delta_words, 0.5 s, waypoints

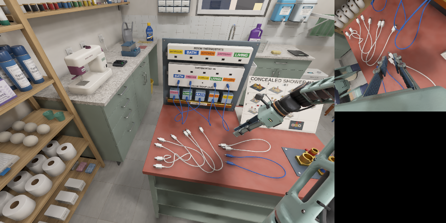R 343 508 461, -50 85 17, 50 12 86, 23. Base. Camera 636, 0 64 77, 100 0 0

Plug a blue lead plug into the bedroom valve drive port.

R left 5 down 72 near 64 tipaway 10 ccw 15 tipleft 8
